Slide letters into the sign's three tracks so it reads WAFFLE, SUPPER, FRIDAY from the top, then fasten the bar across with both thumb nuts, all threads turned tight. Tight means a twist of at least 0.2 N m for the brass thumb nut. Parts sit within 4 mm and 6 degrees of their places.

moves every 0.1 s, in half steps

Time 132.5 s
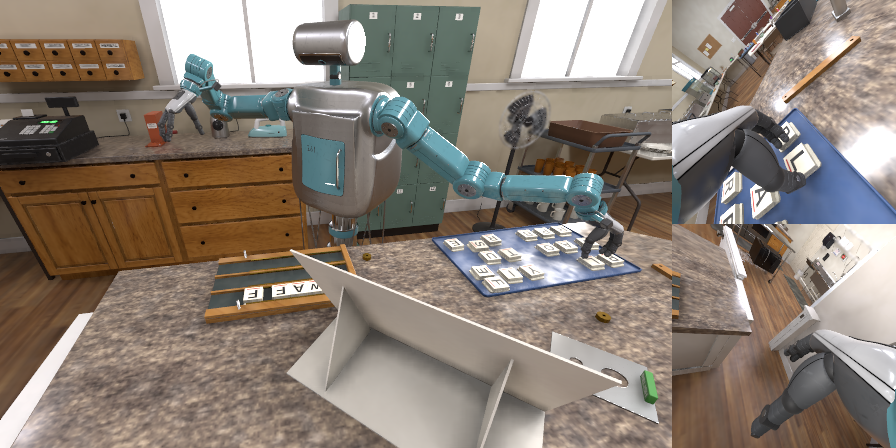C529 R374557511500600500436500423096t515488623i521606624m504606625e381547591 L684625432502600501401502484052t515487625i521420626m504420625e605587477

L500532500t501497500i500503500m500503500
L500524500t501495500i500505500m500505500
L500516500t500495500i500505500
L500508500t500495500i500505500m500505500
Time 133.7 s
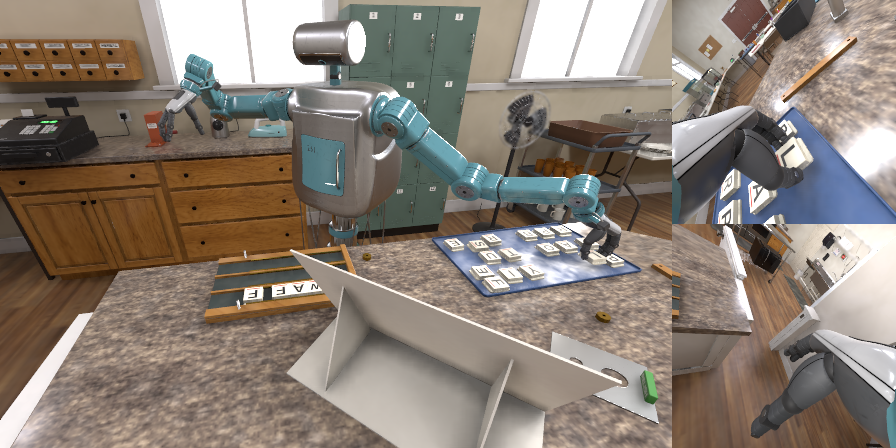C529 R374557511500600500436500423096t515488623i521606624m504606625e381547591 L681624431502600500401502484039t515480624i521427625m504426625e604588478

L410484457500504500500t502486497i500509498m500505499e477530506
L392494452500504500500t501488498i500508499m500504499
L386496453502504502500t501489498i500507499
L384498457501504504500t501490498m500503499
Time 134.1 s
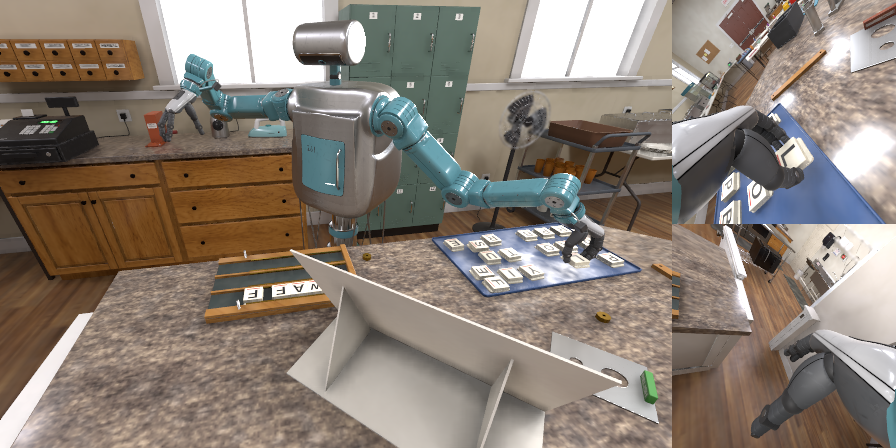C529 R374557511500600500436500423096t515488623i521606624m504606625e381548591 L660621421503600500401503487039t515481624i521426625m504426625e598595478

L381498460500506502500
L380500466500506502500t501489498e466528494
L381498472500504502500t501486498i499509498m501505499e469522493
L396498479500504502500t501485497i499510498
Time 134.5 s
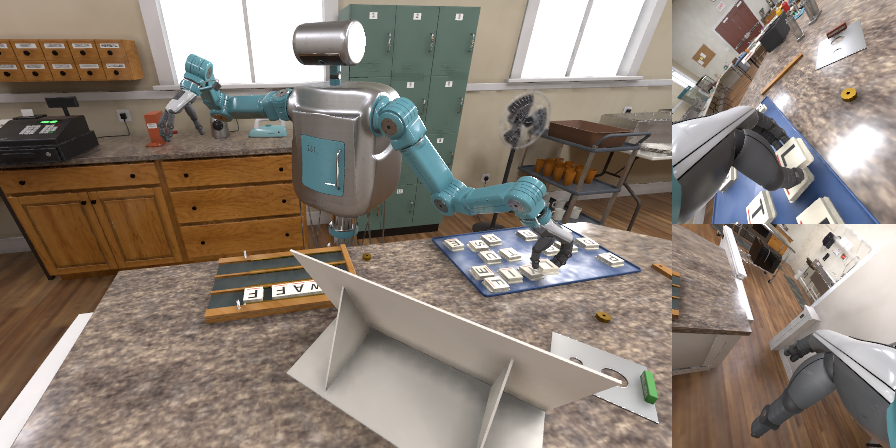C529 R374557511500600500436500423096t515488623i521606624m504606625e381547591 L634621414502600500400502491040t516481624i521427625m504426625e590601477

L413500486t501484497
L421500489502502502500i500510498m500505499e441532474
L408498491501504504500e380554452
L388498490e346552448
